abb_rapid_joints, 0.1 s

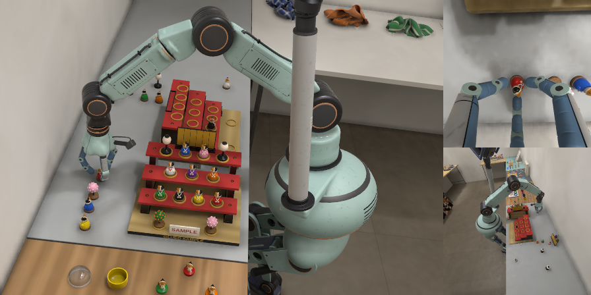R joints -41 43 80 -9 50 -42, 418 390 772, -1 0 -100, 2 100 0, 35, tips 0 -26 146, 22 12 146, -22 13 147. Torso joints 171. Base. Camera -382 1190 1808, 36 -69 -63, -83 -54 11
MoveAbsJ [-41.1,42.9,79.7,-9.3,49.8,-42.0], vmax, fine, tool0;
g_MoveTo 35.2;
Set_thumb [0.0,-25.7,146.1];
Set_index [22.2,12.4,146.3];
Set_middle [-22.2,12.8,146.6];
Set_torso [171.2];
Set_base [0.0,0.0,0.0];

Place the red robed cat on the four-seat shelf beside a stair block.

MoveAbsJ [-41.1,42.9,79.8,-9.3,49.7,-42.0], vmax, fine, tool0;
g_MoveTo 30.2;
Set_thumb [0.0,-20.3,146.1];
Set_index [17.3,9.9,146.3];
Set_middle [-17.3,9.8,146.6];
Set_base [-0.1,0.0,0.0];
